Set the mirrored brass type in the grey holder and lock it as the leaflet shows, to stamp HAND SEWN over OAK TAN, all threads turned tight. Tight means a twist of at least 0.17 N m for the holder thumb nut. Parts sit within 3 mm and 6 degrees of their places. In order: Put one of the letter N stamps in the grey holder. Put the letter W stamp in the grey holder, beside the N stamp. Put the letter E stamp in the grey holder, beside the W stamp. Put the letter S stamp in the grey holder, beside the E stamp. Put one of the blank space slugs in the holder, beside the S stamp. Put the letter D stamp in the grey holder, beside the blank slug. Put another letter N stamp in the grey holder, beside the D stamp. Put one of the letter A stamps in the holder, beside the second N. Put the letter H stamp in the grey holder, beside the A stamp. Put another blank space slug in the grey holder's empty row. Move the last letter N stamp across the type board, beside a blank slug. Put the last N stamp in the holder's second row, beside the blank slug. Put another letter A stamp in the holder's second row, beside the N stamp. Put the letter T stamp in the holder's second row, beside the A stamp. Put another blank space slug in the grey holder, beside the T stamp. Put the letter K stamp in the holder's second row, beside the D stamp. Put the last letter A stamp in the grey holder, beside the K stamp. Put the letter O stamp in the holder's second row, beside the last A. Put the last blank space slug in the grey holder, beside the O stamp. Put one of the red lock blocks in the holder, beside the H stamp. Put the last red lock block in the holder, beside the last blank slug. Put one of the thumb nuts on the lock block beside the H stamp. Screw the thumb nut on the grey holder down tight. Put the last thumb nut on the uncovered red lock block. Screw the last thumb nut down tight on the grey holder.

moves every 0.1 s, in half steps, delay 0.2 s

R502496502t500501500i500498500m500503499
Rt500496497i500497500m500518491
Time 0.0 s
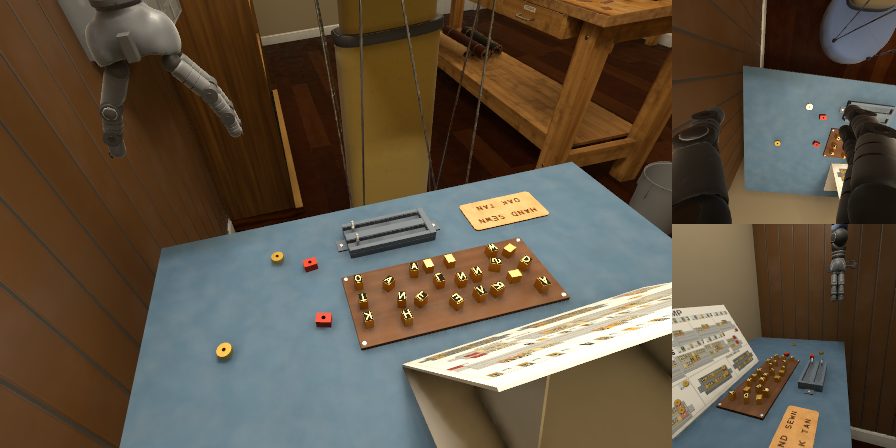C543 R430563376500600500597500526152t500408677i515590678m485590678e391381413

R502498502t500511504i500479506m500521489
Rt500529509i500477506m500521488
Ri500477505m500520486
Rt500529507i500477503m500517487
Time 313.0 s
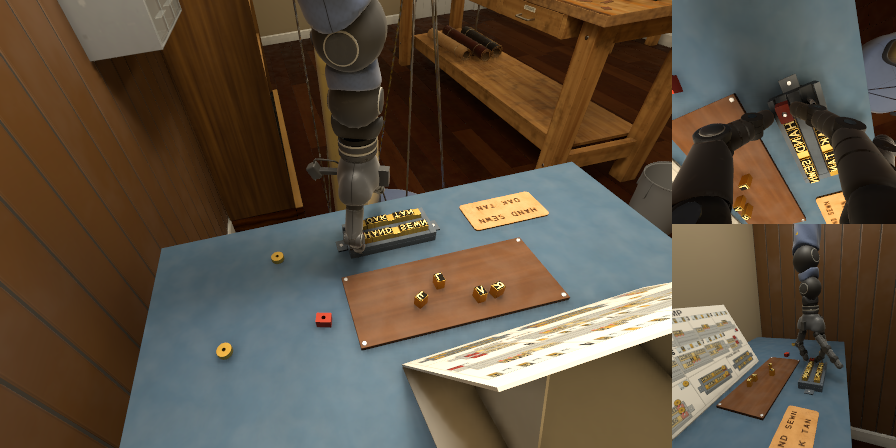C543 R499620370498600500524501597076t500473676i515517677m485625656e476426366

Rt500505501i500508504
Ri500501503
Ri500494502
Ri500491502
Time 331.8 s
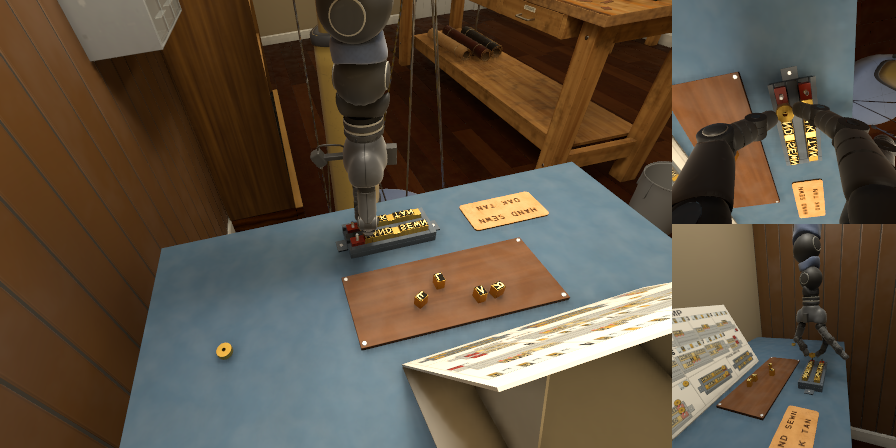C543 R503612371500600500504500600070t500480675i515520678m485625656e479418367

R480506498
R490506501
R496506502
R498506502
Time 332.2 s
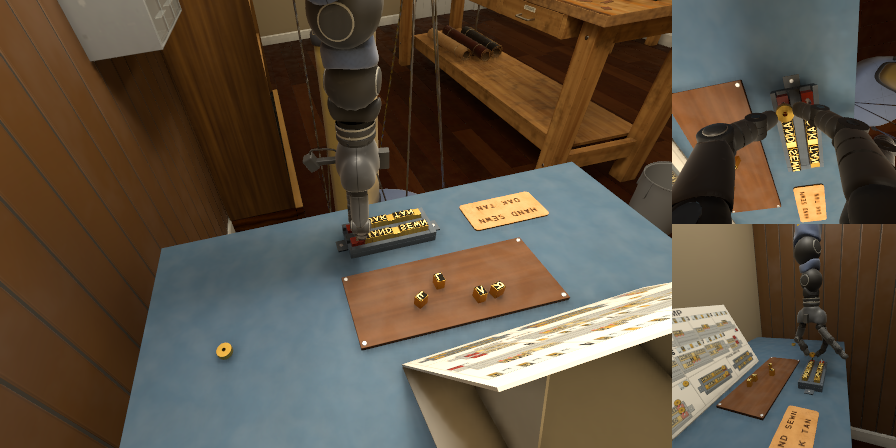C543 R500613370500600500504500600070t500480675i515520678m485625656e479419367

R498506502500506500500
R498506502500518500500
R500506502500534500500
R500506500500548500500
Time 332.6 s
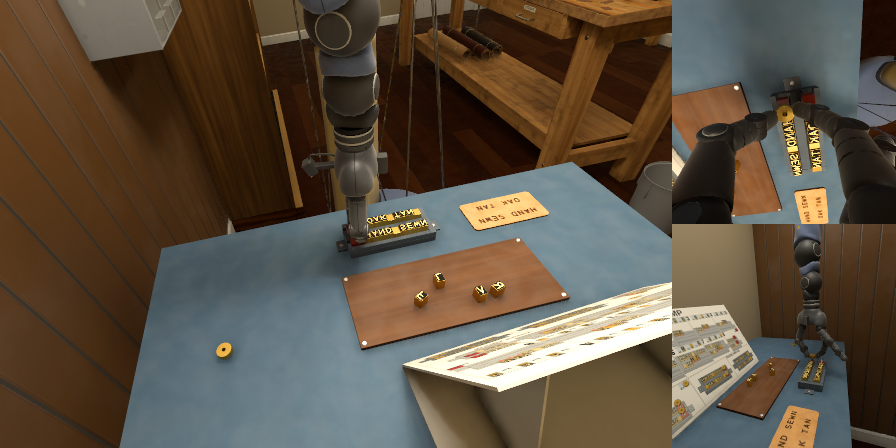C543 R499615370500600500506500600070t500480675i515520678m485625656e479421366

R498504500500558500500
R498502500500558500500
R498498502500536500500
hold
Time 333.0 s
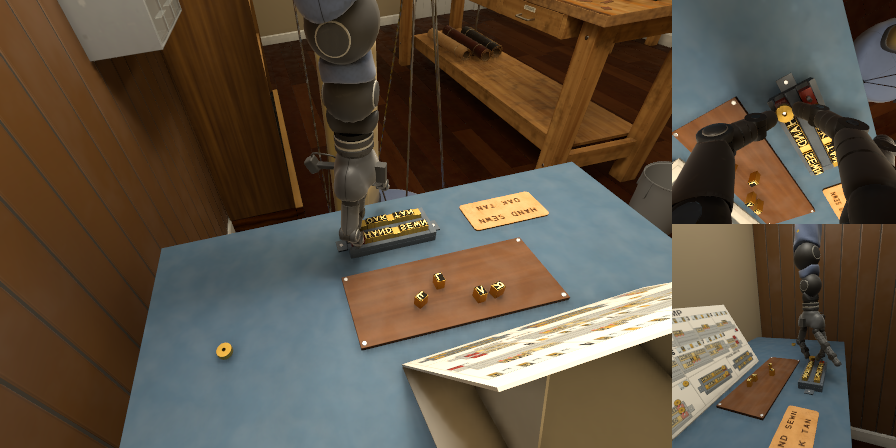C543 R499617370500600500539500592070t500480675i515519678m485625656e477423366

R498498504500502500500
hold
Rt500500502i500500501
Rt500494501i500508500
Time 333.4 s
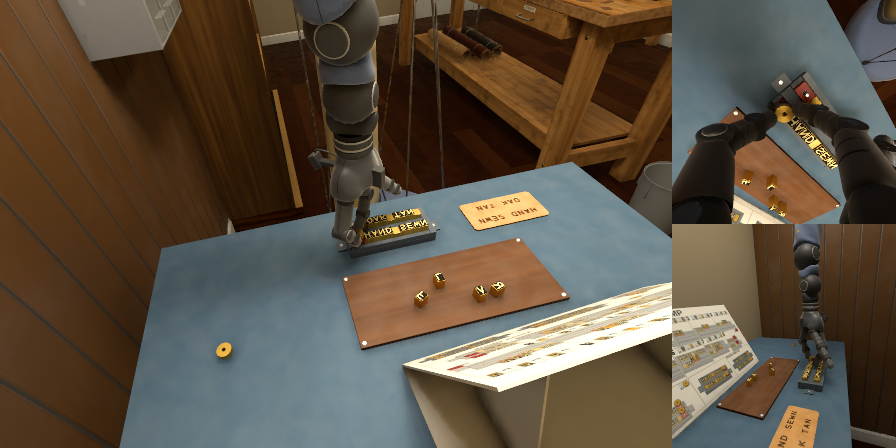C543 R499617369500600500553500585070t500480676i515519678m485625656e476423367

Rt500491501i500512500
Rt500490498i500510498
Rt500497499i500504500
Rt500502500i500498501
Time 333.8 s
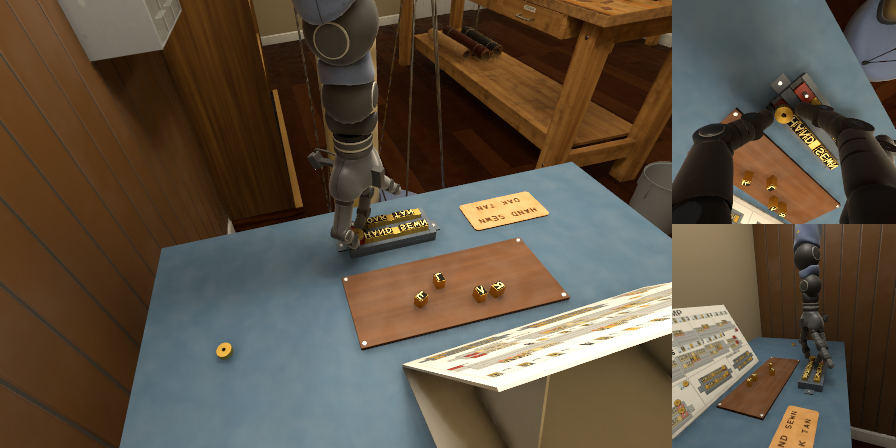C543 R499617370500600501553500585080t500473677i515527678m485625656e476423367

Ri500496501
hold
Ri500497500
Rt500501500
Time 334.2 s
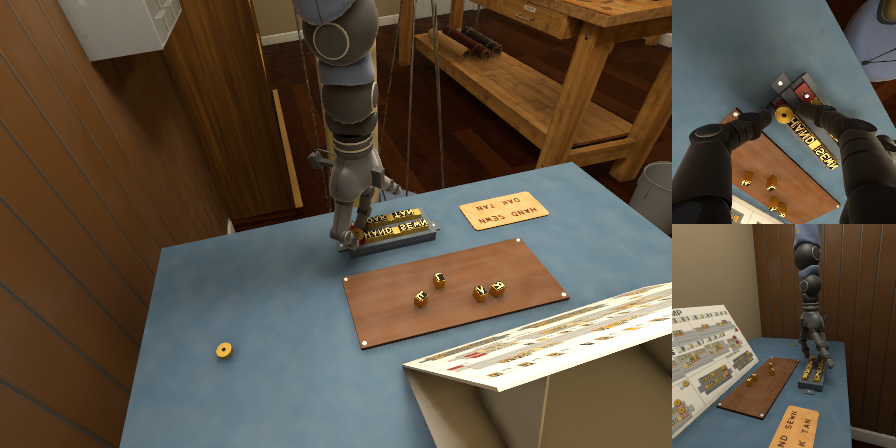C543 R499617370500600501553500585081t500473676i515527678m485625656e476423367

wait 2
R507494493513510490500
R514492486529520479500
R516490484535524474500
R517490490531526474500
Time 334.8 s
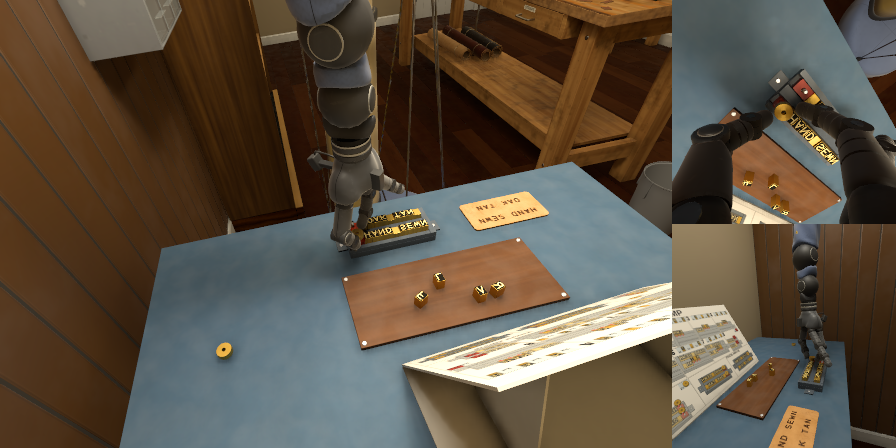C543 R500617368505600507557491581078t500474677i515524678m485625656e476423367

R518492500522526481500
R515494512511522489500
R504496519502514496500
R494496517
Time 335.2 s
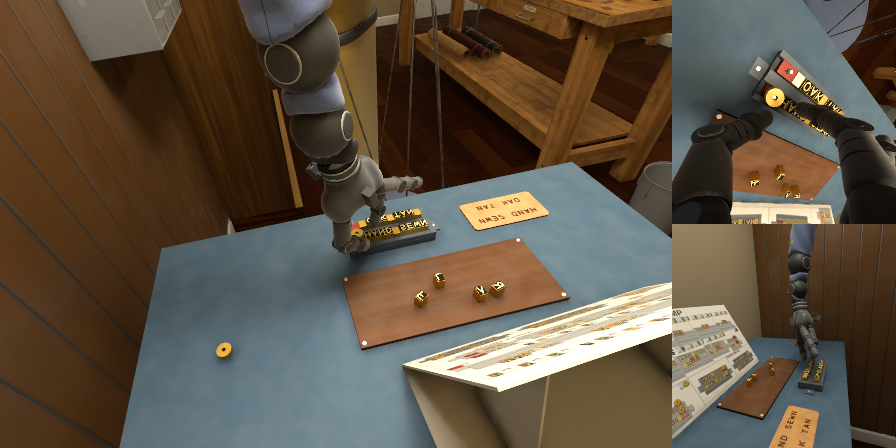C543 R504616367523594524568467566078t500474677i515524678m485625656e474424367

R487498510
R482498502
R478498501t500501500
R477498505t500502499
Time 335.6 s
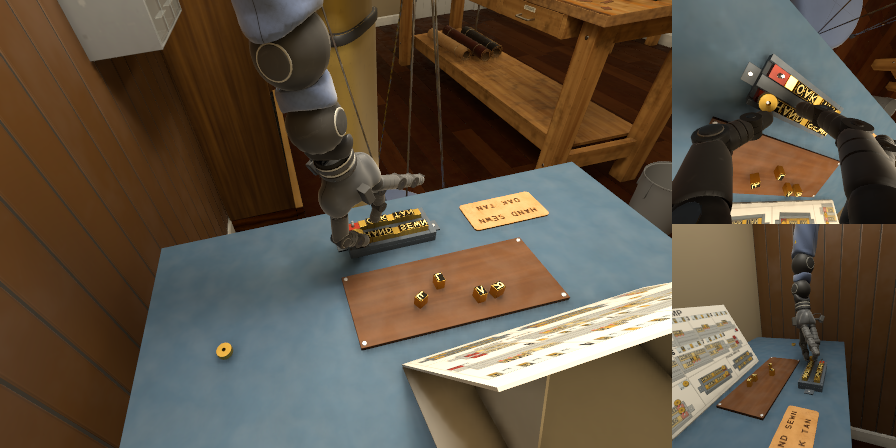C543 R504616369525594523570466563078t500474676i515524678m485625656e473424368

R479498510
R480498514t500503499
R484498516t500504499
R488498519t500505498
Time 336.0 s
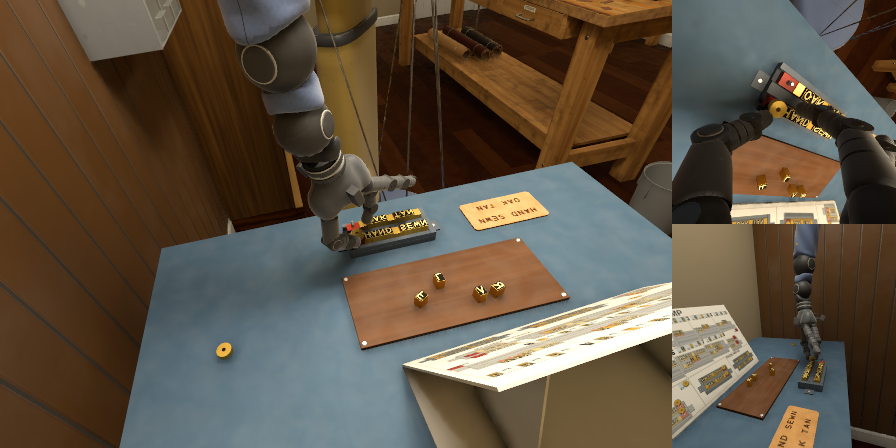C543 R499616369525594522570466563079t500474676i515524678m485625656e473423368

R491498521t500506498
R495498524t500508498
R499498522t500509498
R503496523t500511498
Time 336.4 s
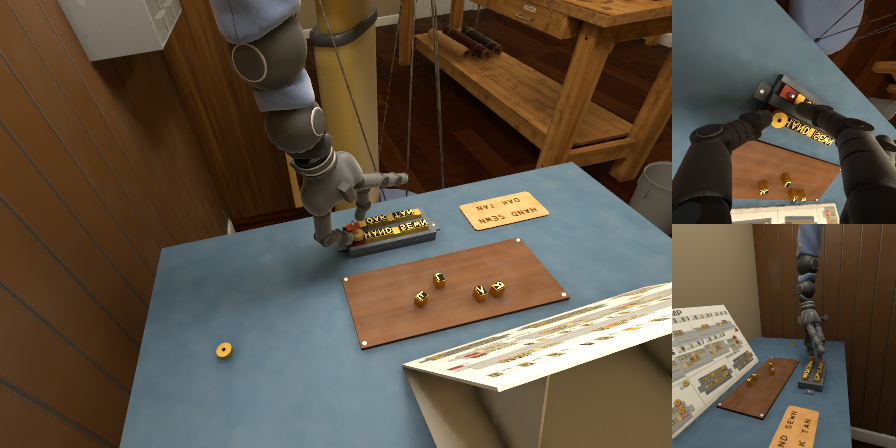C543 R497616372525594522570467563079t500473676i515524678m485625656e473423368

R508496521t500512498
R510498519t500512497
R502498516t500510497
R489498507t500504498
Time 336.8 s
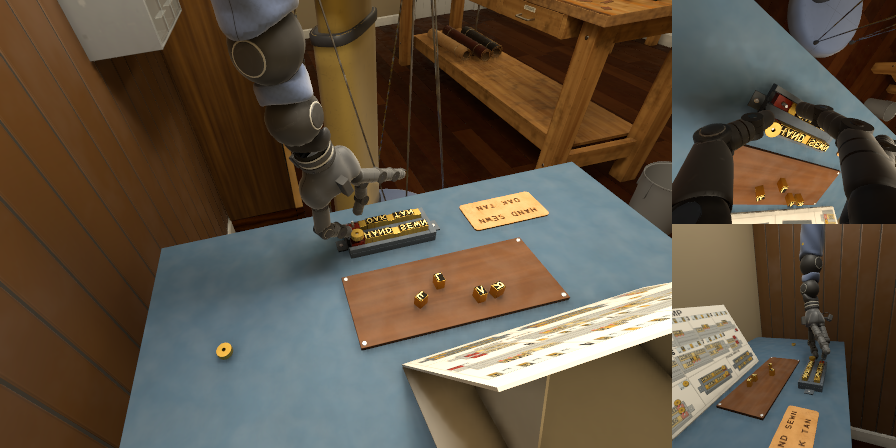C543 R496616376525594523571467562075t500477676i515524678m485625656e473423368

R480498481t500494500
R483498456t500490502
R511498445
R540498452t500495502
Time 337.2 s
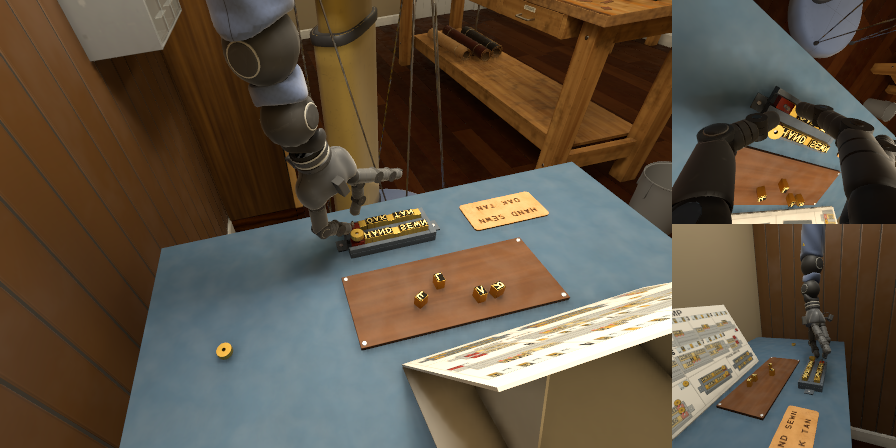C543 R494616374525594523570466563071t500481674i515524678m485625656e473423368

R554498482500500500500
R555496513
R529496524
R502496520
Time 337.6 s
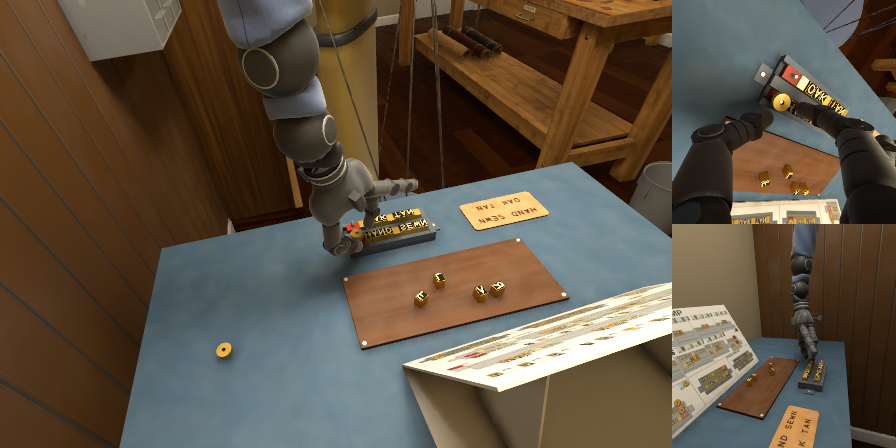C543 R502616367525594523570466562078t500474676i515524678m485625656e473424368

R487498510
R482498502
R477498503t500501500
R477498505t500501499
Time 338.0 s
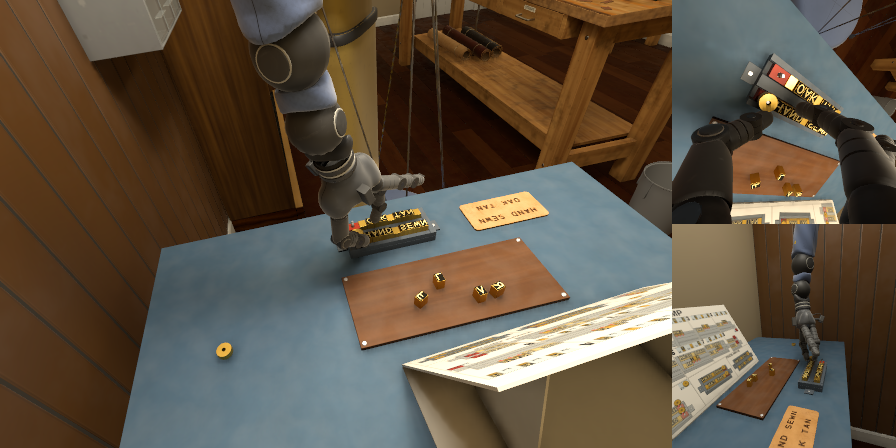C543 R504616369525594523570466563078t500474676i515524678m485625656e473424368

R479498510t500502499
R480498514
R484496516t500504499
R486496518t500506498
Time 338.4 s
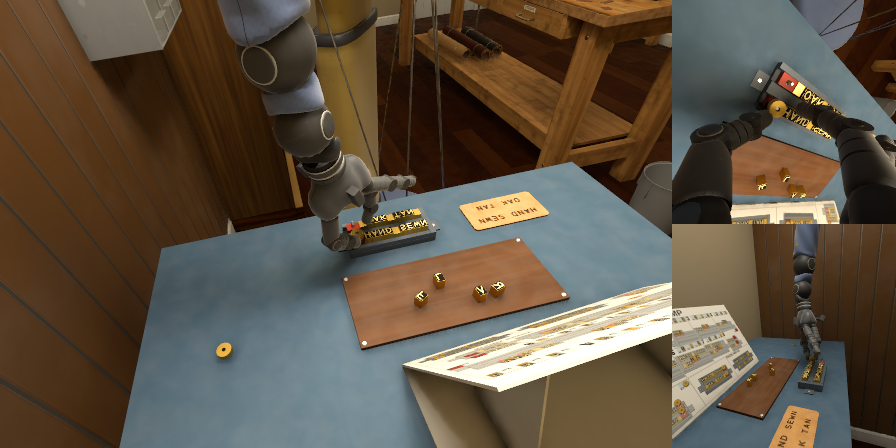C543 R500616369525594523570466563079t500473676i515524678m485625656e473424368

R489498521t500508498
R493498523t500509498
R499498524t500510498
R503498523t500511497
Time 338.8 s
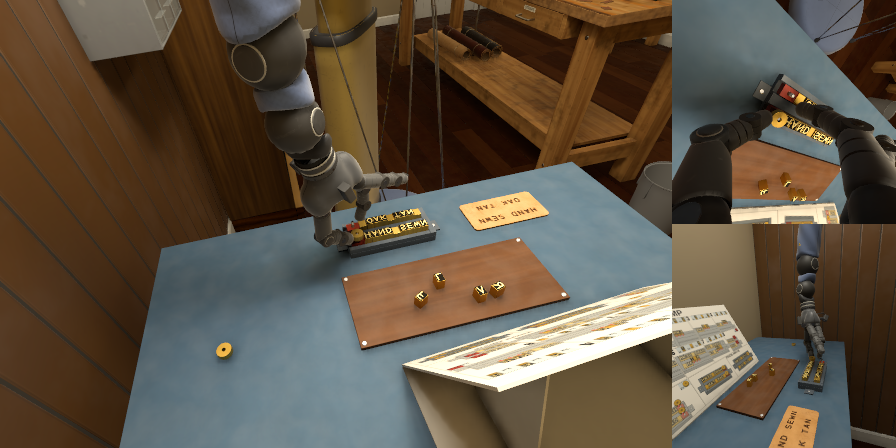C543 R497616372525594523570466563079t500473676i515524678m485625656e473423368

R508498521t500512497
R510498519t500512497
R502498518t500510497
R491496509t500505498
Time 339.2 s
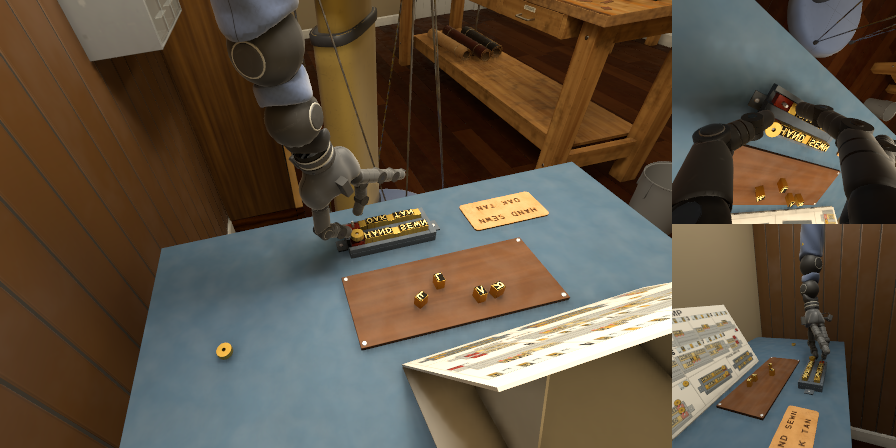C543 R496616376525594523571466562075t500477676i515524678m485625656e473423368

R480498481t500495500
R483498454t500491502
R511498445t500491503
R540498452
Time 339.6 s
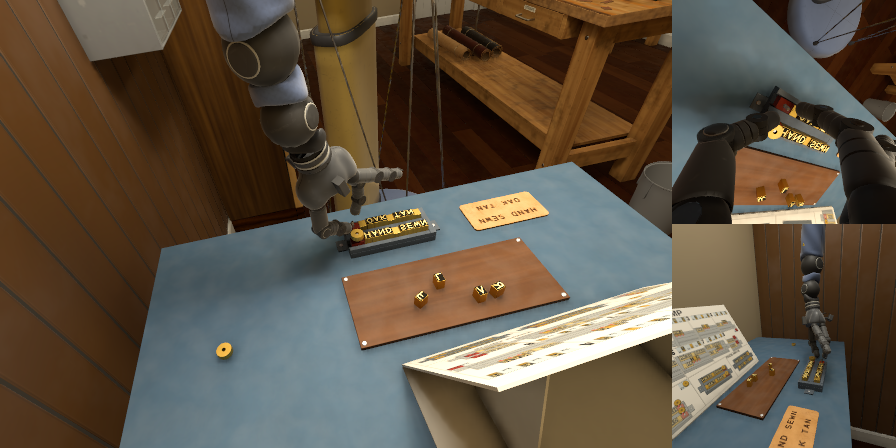C543 R494616374525594523570466562071t500482674i515524678m485625656e473423368

R554498482
R553496510
R534496516
hold
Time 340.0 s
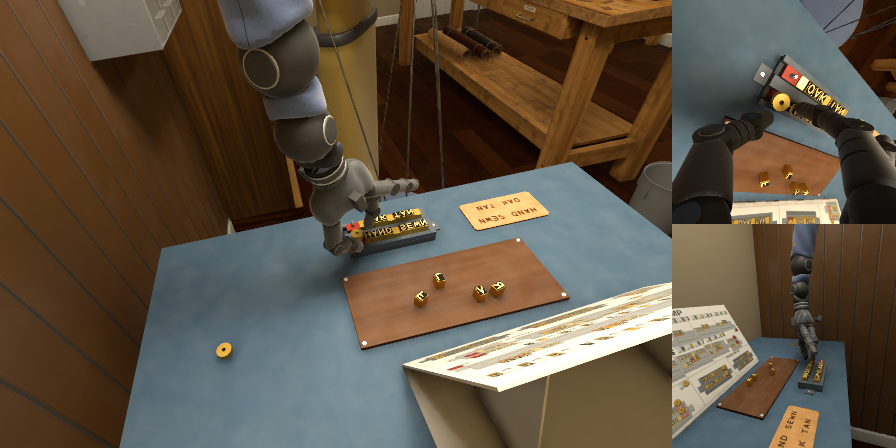C543 R502616367525594523570466562078t500475677i515524678m485625656e473424368

R500498504
hold
hold
hold
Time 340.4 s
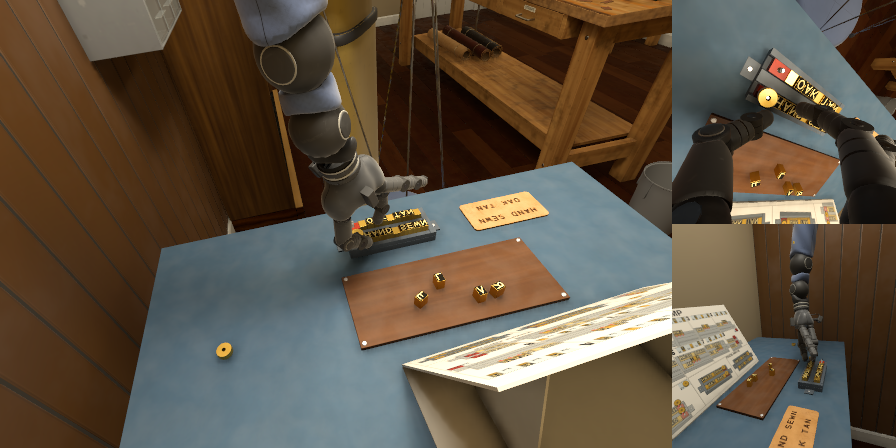C543 R505616368525594523570466562078t500475677i515524678m485625656e473424367

R495496509
R490496515
R485496510
R481498504
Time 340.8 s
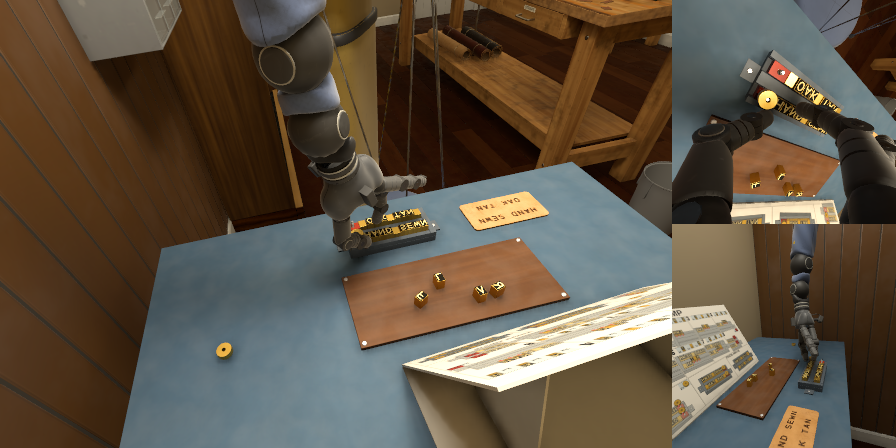C543 R505616369525594523570466562078t500475677i515524678m485625656e473424367

R477498503t500500499
R477498505t500500498
R479498510t500501498
R482496512t500503498
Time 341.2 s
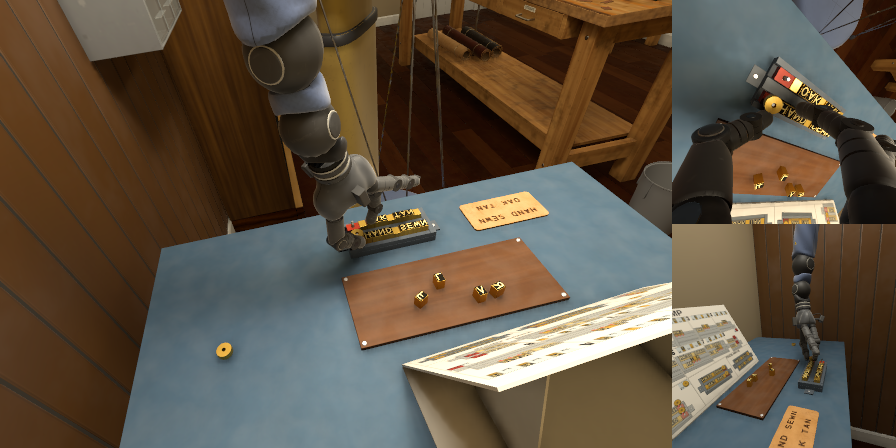C543 R502616369525594523570466563079t500473677i515524678m485625656e473424368

R484496516t500506499
R486498518t500508499
R489498521t500510499
R493498521t500512499
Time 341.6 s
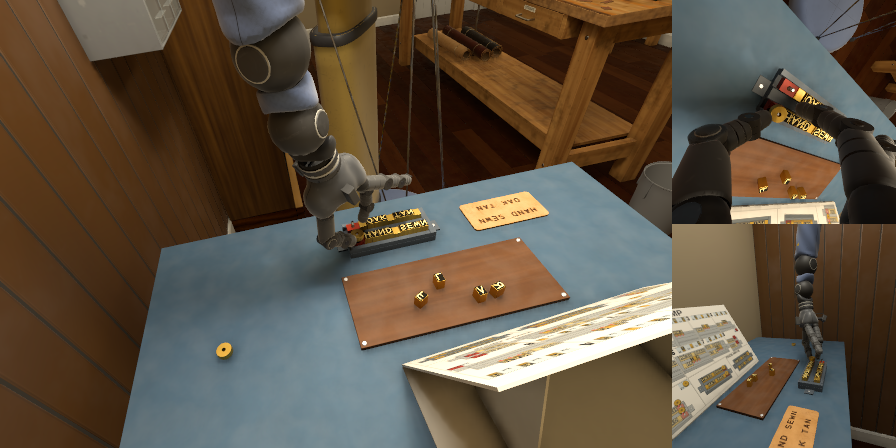C543 R498616370525594523570466563080t500473676i515524678m485625656e473423368

R499498524t500513499
R503498523t500513498
R510498521t500512496
R512498520t500509495
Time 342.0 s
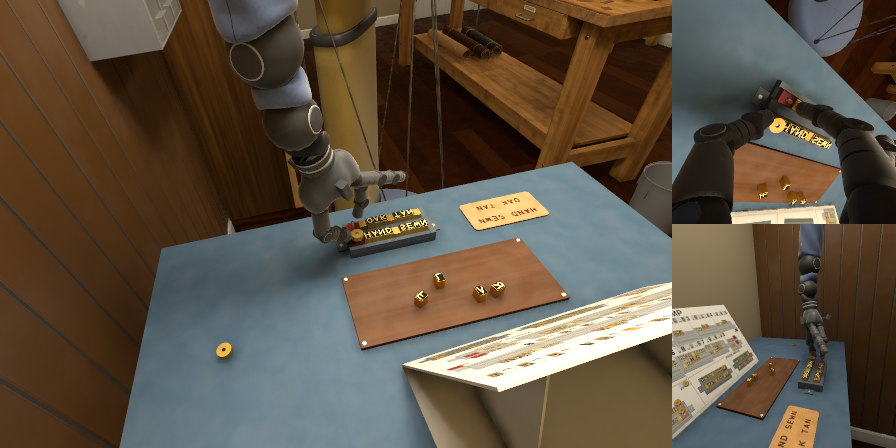C543 R496616374525594523571466562077t500476678i515524678m485625656e473423368

R504496517t500505495
R489496507t500498496
R480498481t500490500
R483498456t500491503
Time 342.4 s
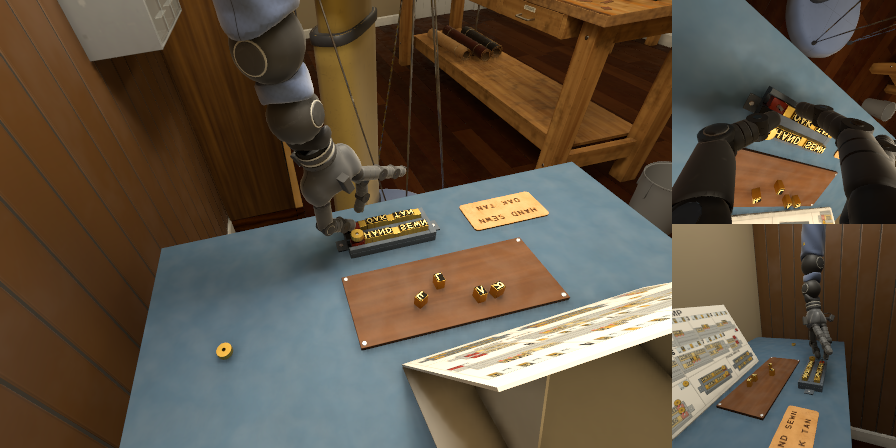C543 R496616377525594523570466562068t500484673i515524678m485625656e473423368

R511498445t500494504
R540498452
R555498480
R553496512
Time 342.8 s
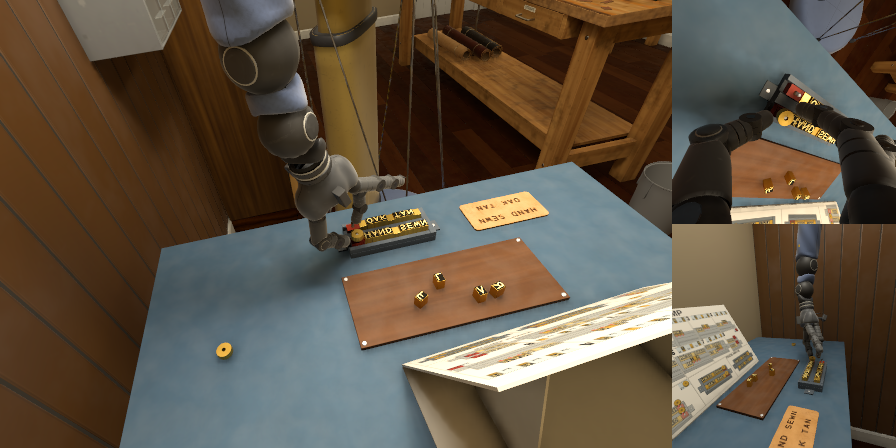C543 R496616368526594523570466563078t500474676i515524678m485625656e473424368

R529496524
R502498520
R487498510
R481498504t500501500
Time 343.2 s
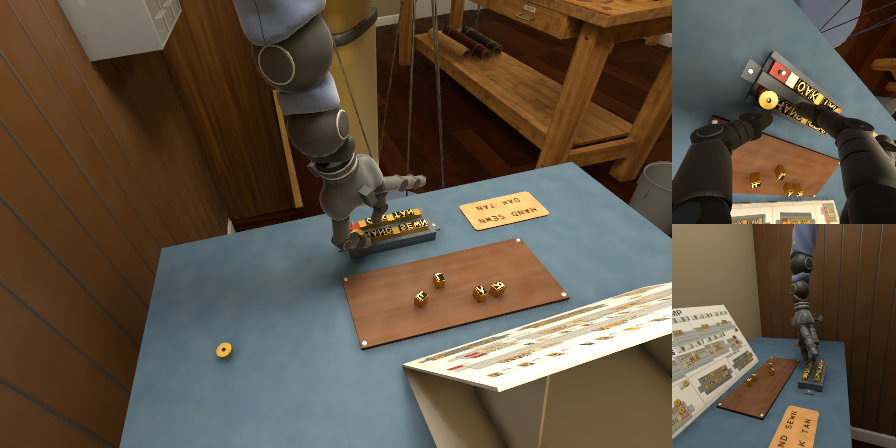C543 R504616369525594523570466562079t500474676i515524678m485625656e473424368

R479498504t500502500
R479498506t500503500
R479498510t500504500
R478496514t500504499
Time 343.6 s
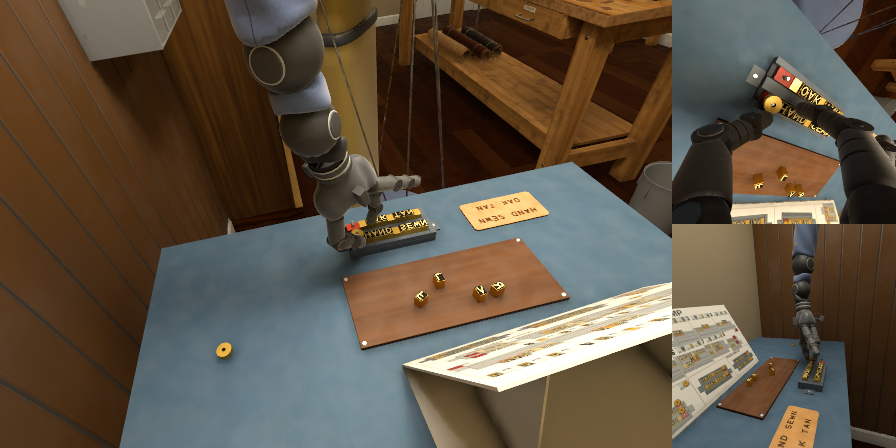C543 R502616369525594523570466563078t500474676i515524678m485625656e473424368

R482496518t500505498
R485498520
R489498523t500507497
R493498523t500508497
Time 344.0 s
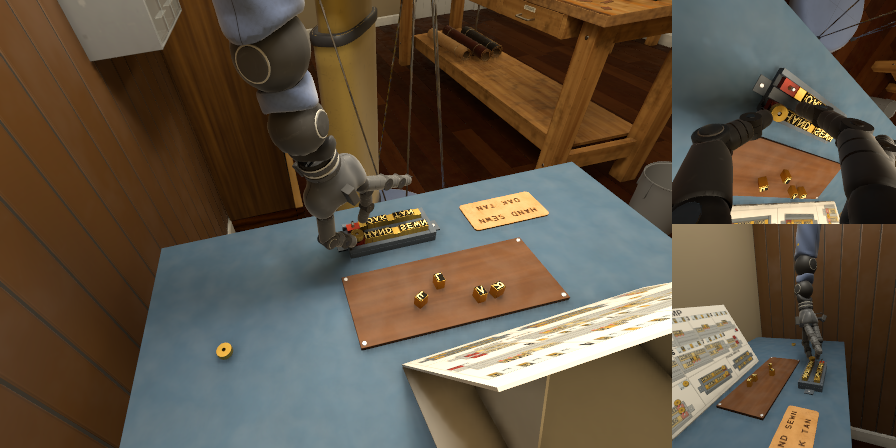C543 R498616370525594523570466563079t500473677i515524678m485625656e473423368

R499498524t500509496
R503498523t500510496
R508498521t500511497
R510498519t500511498
